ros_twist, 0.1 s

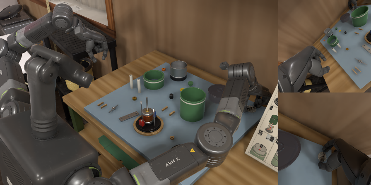R 780 -219 33, 0 0 -100, 97 -26 0, 46, tips 15 16 124, 23 77 125, 6 77 125, -10 40 66, -21 39 59. L 448 292 195, 0 0 -100, -98 21 0, 11, tips 15 -28 124, 15 -65 125, 6 -44 74, -10 -40 66, -22 -39 59. Base. Camera -84 -587 745, 52 62 -59, 74 -67 -6

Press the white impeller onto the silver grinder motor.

right_twist: {linear: {x: 0.000, y: 0.000, z: 0.000}, angular: {x: 0.00, y: 0.00, z: 0.00}}
right_gripper: {position: 0.038}
right_thumb: {thumb_x: 0.000, thumb_y: 0.017, thumb_z: 0.001}
right_index: {index_x: 0.000, index_y: -0.017, index_z: 0.001}
right_middle: {middle_x: 0.005, middle_y: -0.018, middle_z: 0.000}
right_ring: {ring_x: 0.000, ring_y: 0.000, ring_z: 0.000}
right_little: {little_x: 0.000, little_y: 0.000, little_z: 0.000}
left_twist: {linear: {x: 0.000, y: 0.000, z: 0.000}, angular: {x: 0.00, y: 0.00, z: 0.00}}
left_gripper: {position: 0.011}
left_thumb: {thumb_x: 0.000, thumb_y: 0.000, thumb_z: 0.000}
left_index: {index_x: 0.000, index_y: 0.000, index_z: 0.000}
left_middle: {middle_x: 0.000, middle_y: 0.000, middle_z: 0.000}
left_ring: {ring_x: 0.000, ring_y: 0.000, ring_z: 0.000}
left_little: {little_x: 0.000, little_y: 0.000, little_z: 0.000}
cmd_vel: {linear: {x: 0.000, y: 0.000}, angular: {z: 0.00}}
